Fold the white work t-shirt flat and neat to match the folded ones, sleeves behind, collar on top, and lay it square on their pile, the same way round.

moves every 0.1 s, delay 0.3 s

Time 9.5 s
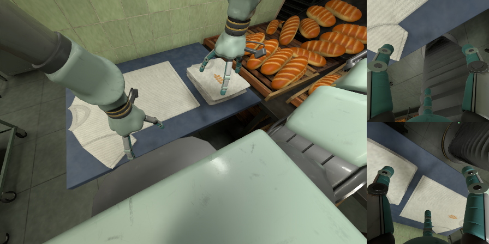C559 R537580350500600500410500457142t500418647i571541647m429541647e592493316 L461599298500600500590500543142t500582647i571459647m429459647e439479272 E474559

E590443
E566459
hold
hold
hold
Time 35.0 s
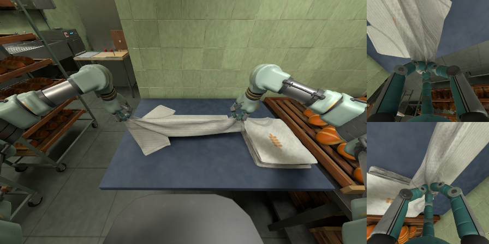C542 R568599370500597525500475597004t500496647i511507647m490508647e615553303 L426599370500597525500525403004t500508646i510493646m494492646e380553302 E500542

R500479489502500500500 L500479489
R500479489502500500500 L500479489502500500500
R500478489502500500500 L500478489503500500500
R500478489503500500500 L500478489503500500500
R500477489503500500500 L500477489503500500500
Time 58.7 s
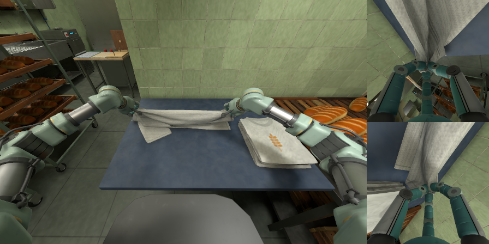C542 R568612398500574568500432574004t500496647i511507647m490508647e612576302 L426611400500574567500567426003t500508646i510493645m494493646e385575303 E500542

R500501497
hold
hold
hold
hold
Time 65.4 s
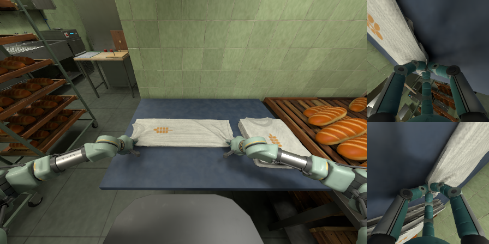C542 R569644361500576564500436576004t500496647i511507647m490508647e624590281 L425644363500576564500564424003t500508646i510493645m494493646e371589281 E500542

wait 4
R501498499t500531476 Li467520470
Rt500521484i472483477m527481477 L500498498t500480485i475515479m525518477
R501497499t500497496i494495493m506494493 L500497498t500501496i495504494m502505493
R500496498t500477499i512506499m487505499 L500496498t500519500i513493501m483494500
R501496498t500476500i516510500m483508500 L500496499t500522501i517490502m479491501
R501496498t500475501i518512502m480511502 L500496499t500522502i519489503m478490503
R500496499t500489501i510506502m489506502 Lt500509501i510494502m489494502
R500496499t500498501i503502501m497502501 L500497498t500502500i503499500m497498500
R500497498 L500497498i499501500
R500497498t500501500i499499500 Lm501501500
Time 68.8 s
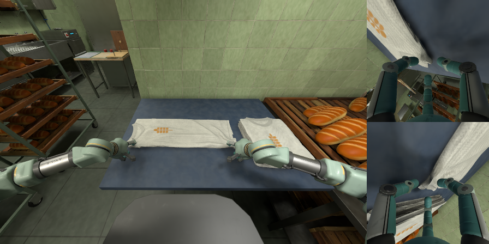C542 R569638352500578563500437578045t500470646i527515647m473515647e628586277 L424638353500578563500563422044t500530646i526485647m473485647e366585276 E500542

R497487492495500500500 L501487491496500500500
R497486494495500500500 L502485493495500500500
R496485496495500500500 L503485495494500500500
R496484497495500500500 L503484495494500500500
R496484496494500500500 L503484495495500500500
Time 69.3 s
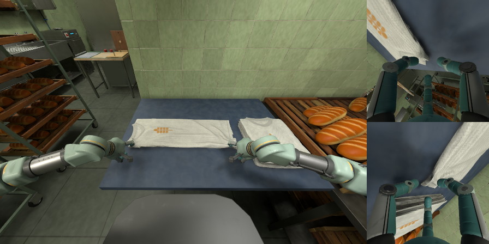C542 R568633347500581558500442581045t500470646i527515647m473515647e629583278 L424633349500581559500559419044t500530646i526485647m473485647e365581275 E500542

R496484496494500500500 L503484494495500500500
R496485496495500500500 L503484494495500500500
R496486496495500500500 L502485494495500500500
R497490497 L501490496
hold
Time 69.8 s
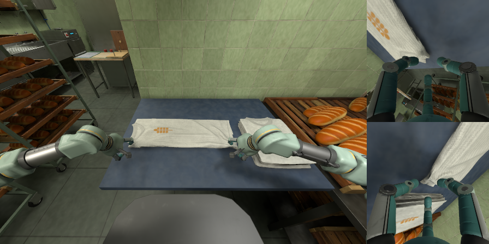C542 R566626345500586551500449586045t500470646i527515647m473515647e628578282 L425627346500586551500551414044t500530646i526485647m473485647e365577278 E500542

hold
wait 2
L502499500 B500500501
L503499500500501500500 B501500503
L504499501 B501499505
L505499502500502500500 B502499507
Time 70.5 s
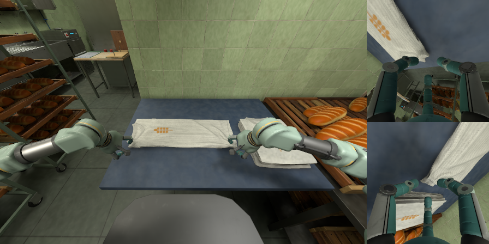C542 R565623345500588547500453588045t500470646i527515647m473515647e628576285 L426623345500588547500547412044t500530646i526485647m473485647e366575280 E500542

L508498503500502500500 B502499510
L510498503500503500500 B502498512
L510499503500503500500 B502498514
L512499503500503500500 B503498515
L513499504500504500500 B504498517
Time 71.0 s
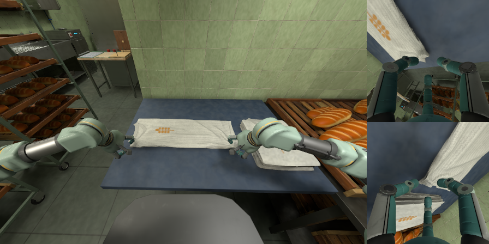C542 R565623345500588547500453588045t500470646i527515647m473515647e627576285 L428623346501588547498547412044t500530646i526485647m473485647e367575282 E500542

L514499505500504500500 B504497518
L516499505500505500500 B504497520
L517498504500505500500 B504497521
L518498504500505500500 B505497522
L518498504500505500500 B505497523
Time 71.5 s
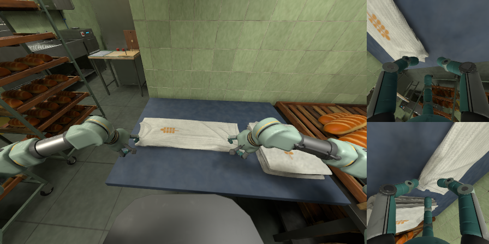C542 R565623345500588547500453588045t500470646i527515647m473515647e627576286 L434623348504588547493547412044t500530646i526485647m473485647e370577286 E500542

L519499505500505500500 B505497524
L520499504500505500500 B505497524
L520499504500506500500 B505497524
L520499503500506500500 B505497525
L520498503500506500500 B505497525
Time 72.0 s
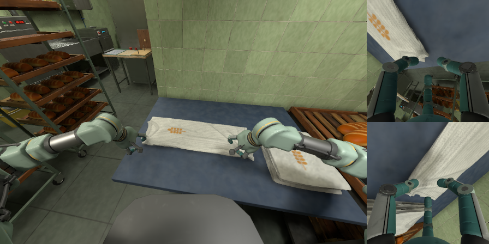C542 R565623345500588547500453588045t500470646i527515647m473515647e627576284 L442623350508588546486547413044t500530646i526485647m473485647e375578292 E500542

L520498503501505500500 B505497524
L520498503501505500500 B505497523
L519499502500505500500 B505497523
L518499501500505500500 B505497522
L517499501500505500500 B504497521
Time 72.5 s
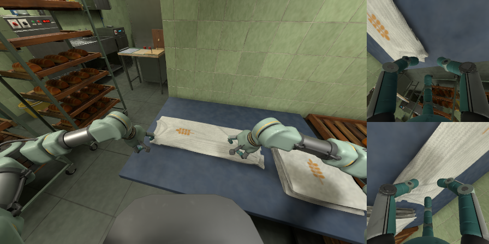C542 R565623345500588547500453588045t500470646i527515647m473515647e627576284 L451623352512588545478547414044t500530646i526485647m473485647e380579298 E500542

L516499500500505500500 B504497519
L515498500500504500500 B504498518
L513498500500504500500 B503498516
L512499500500503500500 B503498515
L510499499500503499500 B503498513
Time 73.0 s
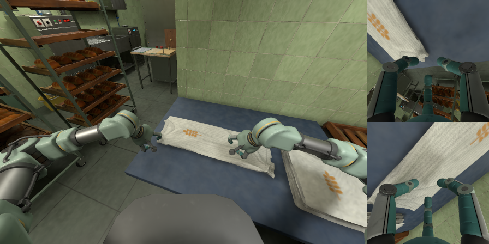C542 R565623345500588547500453588045t500470646i527515647m473515647e627576285 L460623353515588544470547417044t500530646i526485647m473485647e386581303 E500542

L509499499 B502498511
L507499500501502500500 B501499508
L506498499501502500500 B501499506
L504498499 B501500505
hold
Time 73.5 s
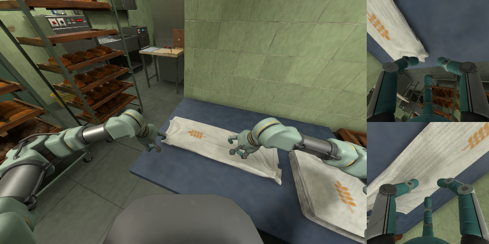C542 R565623344500588547500453588045t500470646i527515647m473515647e627576284 L466623354518588543467547418044t500530646i526485647m473485647e390581305 E500542

hold
hold
hold
R500498505499499499500t500495500i504502500m496502500 L510498497499500500500t500505500i505497500m496497500
R501497511498497499500t500489500i509505500m491505500 L520497495498500501500t500511500i510495500m491494500
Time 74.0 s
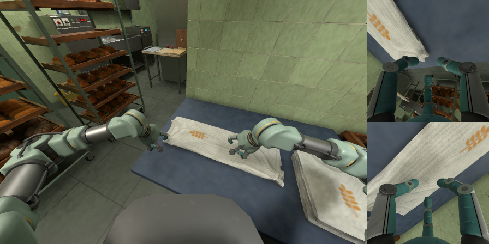C542 R565623345500588547500453588045t500470646i527515647m473515647e628576284 L467623354518588544466547419044t500530646i526485647m473485647e391582306 E500542

R501497517498496498500 L529497493497500501500i509495500
R502497519498495498500 L532497492497500502500
R501497520497495498500 L535497491496500502500
R501496521497495498500 L536496491496500502500
R501497522497494498500 L538496491496500502500
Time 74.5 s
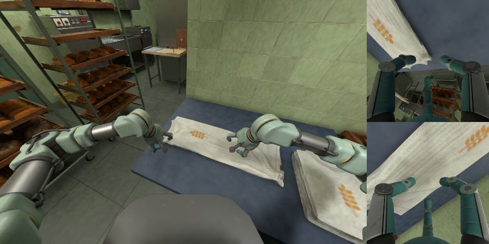C542 R566622348500589545497455589061t500461647i533519647m467519647e626576286 L473623353518589542465545418061t500539647i533481647m467481647e396581310 E500542

R501497523497494497500 L538497491495500502500
R500497524496493497500 L539498491495500502500
R500498524496493497500 L539499491495500502500e542497514
R499499523496493497500 L539499491495500502500
R499499523496493497500 L538499491495500502500
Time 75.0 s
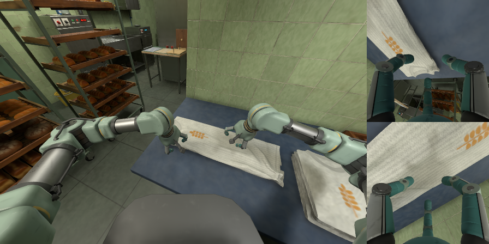C542 R566622359499592540486460591066t500459646i536520647m465520647e621575293 L492622348514593535464537415066t500541646i536480647m464479647e416575322 E500542

R499500523496492496500 L537500492494500502500
R498501522496492496500 L536501492494500502500
R497502521496492496500 L534502493494500502500
R497502521496492497500 L532502493494500502500
R497503519495492497500 L530503494494500502500e536502500
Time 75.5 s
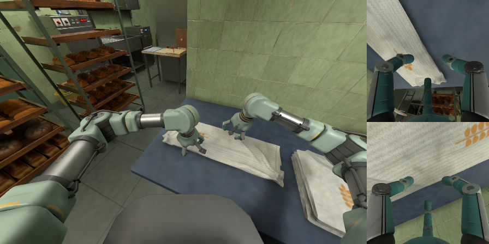C542 R566623371499594533473468591066t500459646i536520647m465521647e614575301 L510623344510596526463528412066t500541646i536480647m464479647e436572326 E500542

R497503518495492497500 L528504494494501502500e533505498
R496504517496492496500 L525505495495501502500
R495504516496492496500 L523505496495500502500
R495506514496493496500 L520506497495500502500
R495506513496493497500 L518507497494500502500
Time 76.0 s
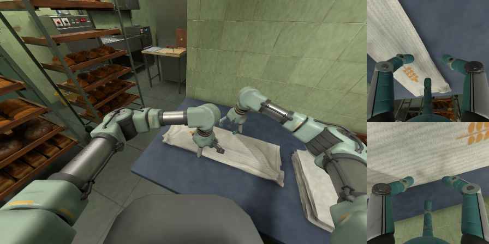C542 R565625380500597525460477589066t500459646i536520647m465521647e605574308 L524625342507598517461518409066t500541646i536480647m464479647e452572326 E500542

R495507511496493497500 L515507497494500502500
R494507510496493497500 L513507498495500502500
R494507509496493497500 L511507499495500502500
R494507507497493497500 L509507499496500501500
R495507506497494497500 L507508499496500501500
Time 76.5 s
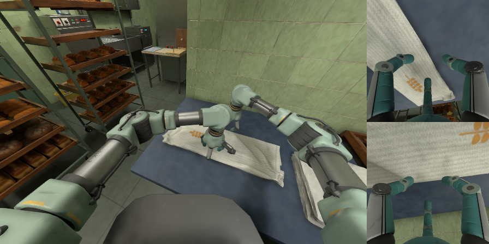C542 R564628386502598519450485585066t500459646i536520647m465521647e597575313 L533628340503600508461509408066t500541646i536480647m464479647e461572324 E500542

R495507504497495497500 L506508499496500501500
R494507503 L504507500
R495506503 L502506500
R495506502 L501506500
R496505501 L500505500
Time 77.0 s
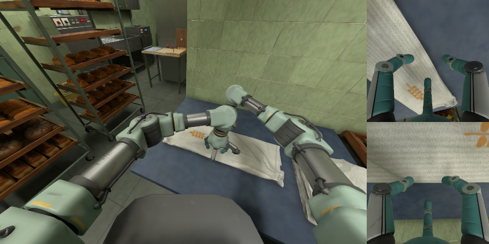C542 R562633390505599513440493580066t500459646i536520647m465521647e587575318 L538633340500600500461500408066t500541646i536480647m464479647e470575322 E500542

L500503500
R498500499
hold
hold
hold
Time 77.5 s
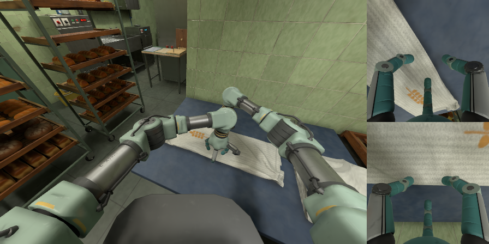C542 R560635392505599512440493580066t500459646i536520647m465521647e584577319 L538635341500600500461500408066t500541646i536480647m464479647e471576321 E500542

hold
R498498498 L498498499
L497498499
hold
R498498498
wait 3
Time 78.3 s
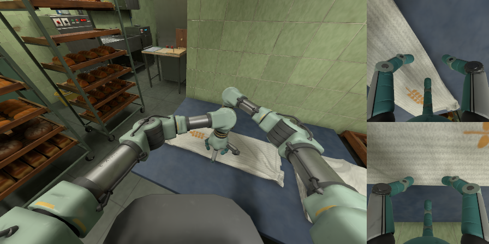C542 R560636392505599513440493580066t500459646i536520647m465521647e584577319 L538635341500600500461500408066t500541646i536480647m464479647e470576321 E500542

R499499499 L499500499
R500501499 L499502499
R500503499 L499504499
R500504499 L498505499
R500505499 L498506499
R500505499 L498506499
R500505499 L499507499
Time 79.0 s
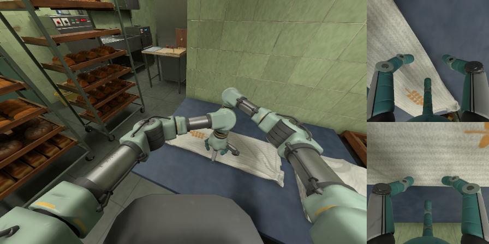C542 R560637392505599513440493580066t500459646i536520647m465521647e584577319 L538637341500600500461500408066t500541646i536480647m464479647e470577321 E500542

R500505500 L499507499
R500506500 L499507498
R500507499 L499507499
R500506499 L499507499
R500506499 L499507499
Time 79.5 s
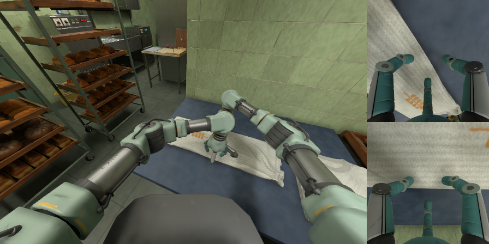C542 R560640392505599513440493580066t500459646i536520647m465521647e583579319 L538641341500600500461500408066t500541646i536480647m464479647e470580320 E500542

R500505499 L499506499
R500505499 L498505499
R500503499 L498504499
R500502499 L498503499
L499502499
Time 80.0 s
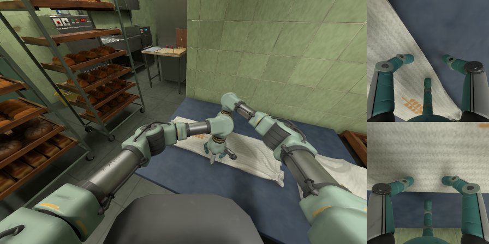C542 R561644393505599512440493580066t500459646i536520647m465521647e581581318 L538645341500600500461500408066t500541646i536480647m464479647e471583319 E500542

hold
R499500498 Lm499500500
Ri500501500
hold
Rt500504500i496498500m504498500 Lt500496500i496502500m503502500
Rt500505500m505497500 Lt500495500m504502500
L499500500i496502500
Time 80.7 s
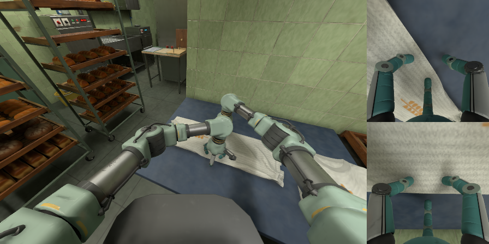C542 R561645393505599513440493580066t500459646i536521647m465520647e581581319 L538646341500600500461500408066t500541646i536480647m465480646e471583319 E500542

R499500497t500505500i496497500m505497500 Lt500495500i496502500m504502500
Rt500505500i496497500m505497500 L500500500t500495500i496502500m504502500
Rt500505500i496497500m505497500 Lt500495500i496502500m504502500
R499500497t500505500i496497500m505497500 L500500500t500495500i496502500m504502500
Rt500505500i496497500m505497500 Lt500495500i496502500m504502500
R499500497t500505500i496497500m505497500 L499500500t500495500i496502500m504502500
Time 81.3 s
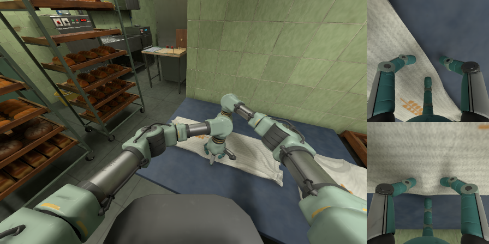C542 R561645393505599513440493580053t500466646i531518647m472516647e581581319 L538646342500600500461500408054t500533646i531483647m469482646e471583319 E500542

R499500497t500505500i496497500m505497500 L499500500t500495500i496502500m504502500
R499500496t500505500i496497500m505497500 Lt500495500i496502500m504502500
Rt500505500i496497500m505497500 L500500500t500495500i496502500m504502500
R499500497t500505500i496497500m505497500 Lt500495500i496502500m504502500
R498500497t500505500i496497500m505497500 L500500500t500495500i496502500
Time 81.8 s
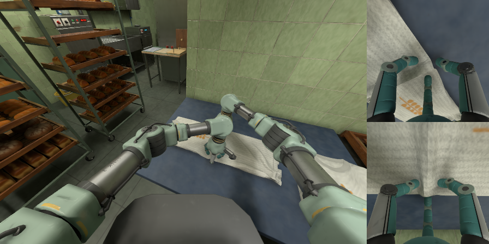C542 R561645392505599513440493580039t500472647i526515647m479512647e582582318 L538646343500600500461500408042t500526646i527485646m473485646e471583319 E500542

Rt500505500i496497500m505497500 Lt500495500i496502500m503502500
R498500497t500505500i496497500m505497499 L499500500t500495500i496502500m503502500
R499500496t500505500i496497500m506497499 L499500500t500495500i496502500m503502500
Rt500505500i495497500m505497500 L499500500t500495500i496502500m504502500
R499501497t500506500i495497500m505497500 L500500500t500495500i496502500
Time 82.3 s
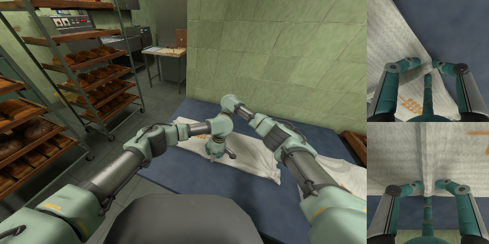C542 R560645392505599513440493580026t500479647i521512647m485509647e582582318 L538646343500600500461500408030t500518646i522488646m477487646e472583319 E500542

R498501497t500506500i495497500m505497500 Lt500495500i496502500m504501500
Rt500506499i495496499m506496499 L499500500t500495500i496502500m504501500
R499501497t500507499i495496499m506496499 L499500500t500495500i496502500m504501500
R499501497t500507499i495496499m506496498 L499500501t500495500i495502500m504502500
R499501496t500501500i495497500m507496499 Lt500495500i495502500
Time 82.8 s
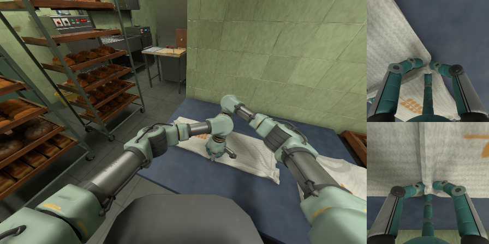C542 R560645391505599513440493580014t500485647i516510647m491506648e583582318 L539646344500600500461500408019t500511647i518490647m481489646e473583319 E500542

Ri495496499m503498498 Lt500494500i495502500m504502501
Rt500500499i494496499 L499501500t500494499i495502499m504502500
Rt500504498i497497498m506496497 Lt500494499i494503500m505503500
Rt500515492i483490489m520488487 Lm506503499
Rt500526484i471482476m533481473 Lt500497498i498501499m502501499
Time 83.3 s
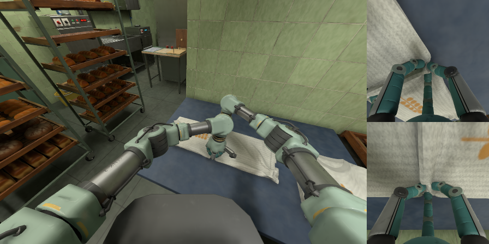C542 R560645391505599513440493580009t500487648i513508648m492505649e584582318 L539646344500600500461500408010t500505648i514492647m484491647e473583319 E500542

R499501498t500532477i463478465m540477460 Lt500484491i483510489m517510490
Ri464479466m539477460 Lt500473482i470517476m530517478
Lt500466474i462522465m537522467
Rt500531478
Lt500468475
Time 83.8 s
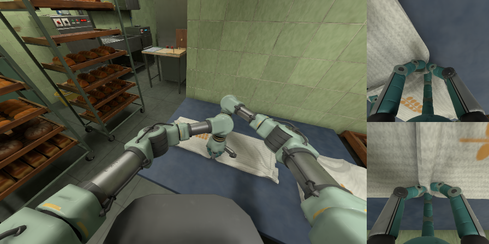C542 R560645391505599513440493580005t500489647i511506647m494504648e584582318 L539646344500600500461500408005t500503648i512492647m487492646e473583319 E500542

Lm535522468
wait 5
R499497498 L498497499
R499494498 L498494499
R499490498 L499490499
R499488498 L499487498
R499485498 L499485498
R499484498 L499485498
R499483499 L499484498
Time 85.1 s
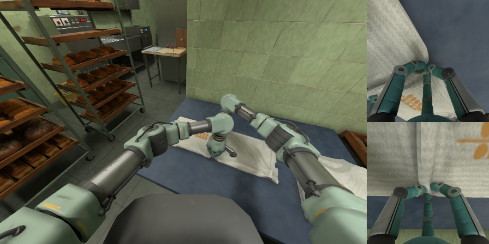C542 R560644390505599513440493580005t500489646i511506646m494504648e584582317 L539644344500600500461500408004t500502647i511491647m488491646e473582319 E500542

R500483499 L499484499
R499483499 L498483499
R499482499 L499482499e502494501
R499480499 L499480499
R499480498 L499480498
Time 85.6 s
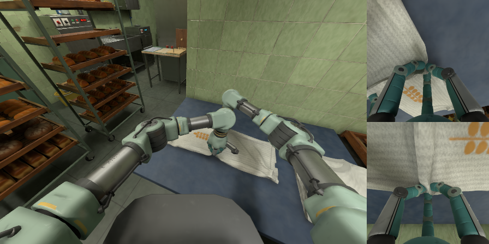C542 R560637390505599513440493580005t500489646i511506646m494504648e585578318 L539638344500600500461500408004t500501647i511491647m488491646e472578320 E500542

R499480498 L499480499
R499479499 L499480499
R499479499 L499480499
R499479498 L499479498
R499479498 L498479499
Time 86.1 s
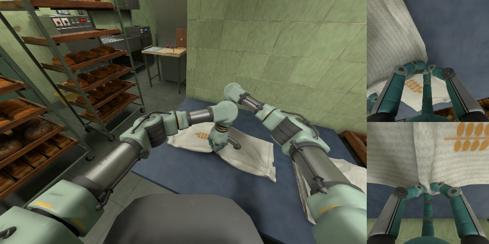C542 R560629390505599513440493580005t500489646i511506646m494504648e586574318 L539629344500600500461500408004t500501647i511491647m488491646e472573322 E500542

R499478499 L499479498
R499478499 L499479498
R499478499 L499478498
R499479498 L499478499
R499479498 L499479499
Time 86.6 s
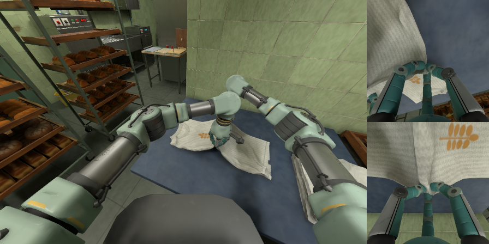C542 R560619390505599513440493580005t500489646i511506646m494504648e587568319 L539619344500600500461500408004t500501647i511491647m488491646e471565323 E500542

R499479498 L499479499
R499479499 L499480498
R499479499 L498480499
R499480499 L498480498
R499481498 L499480499
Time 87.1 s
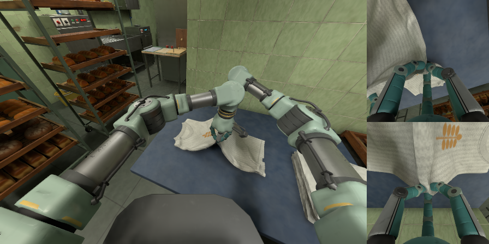C542 R560610390505599513440493580004t500489646i511506646m494504648e587563320 L539610344500600500461500408004t500501647i511491647m488491646e472558323 E500542

R499481498 L499481498
R499482498 L499482498
R499482498 L499483498
R499484498 L498484499
R499484499 L499485499
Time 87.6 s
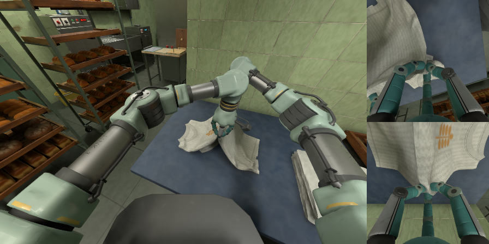C542 R560602390505599513440493580004t500489646i511506646m494504648e587559320 L539603344500600500461500408004t500501647i511491647m488491646e472553323 E500542

R499485499 L498485499e505496499
R499486498 L499486499
R499487498 L499488499
R499489498 L499490498
R499492498 L498493498
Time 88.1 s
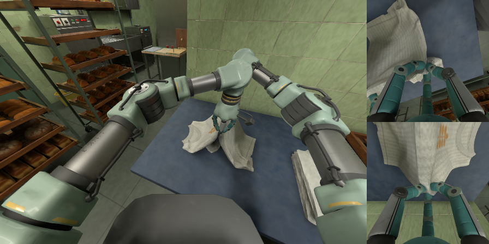C542 R560596391505599513440493580004t500489646i511506646m494504648e586554321 L539596344500600500461500408004t500501647i511491647m488491646e472548323 E500542

hold
hold
L499498499
hold
hold
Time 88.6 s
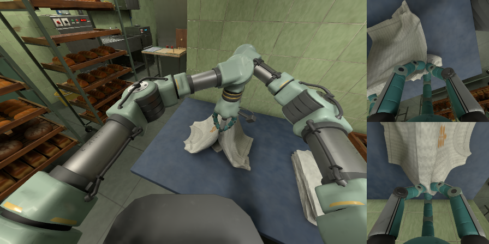C542 R560593390505599513440493580004t500489646i511506646m494504648e586552321 L539594344500600500461500408004t500501647i511491647m488491646e472546323 E500542

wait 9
R499495498 L499495498
R499489498e495492502 L499489498e502493499
R499481498e495485502 L498482498e503485500
R499473498i464480467e495477502 L498474498e503478500
R498468498e495473502 L498469498e503473499
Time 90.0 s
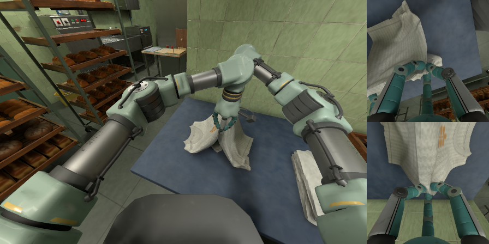C542 R560593390505599513440493580004t500489646i511506646m494504648e586551320 L539593344500600500461500408004t500501647i511491647m488491646e473545322 E500542

R498469498e495473502 L499469498e503474499
R499472498e495475502 L499472499e503476499
R499474498e496477502 L499474499e503478499
R499475498e495478502 L499476499e502478500
R499473498e495476502 L499474498e502477499
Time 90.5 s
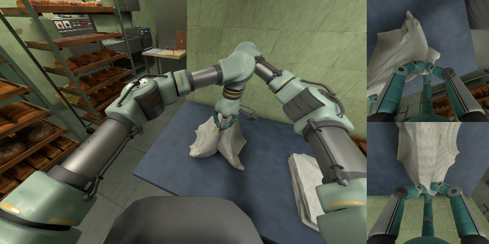C542 R560591390505599513440493580004t500489646i511506647m494504648e585551321 L539591344500600500461500408004t500501647i511491647m488491646e473544322 E500542

R499476498e496479502 L498476498e502479500
R499475498e496478502 L498475498e502479500
R499474498e496477502 L498474499e503478500
R498471498e495474502 L499472499e503475499
R498474498e495476502 L499475498e503478499
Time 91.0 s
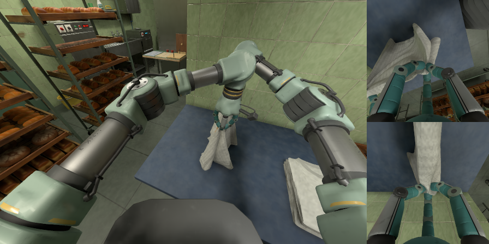C542 R560591390505599513440493580004t500489646i511506647m494504648e585550320 L539591344500600500461500408004t500501647i511491647m488491646e472543322 E500542

R498477498e495480502 L499478498e503481499
R499482498e496484502 L498482498e502486500
R499488498e497489502 L498488499e502491500
R499495498
hold
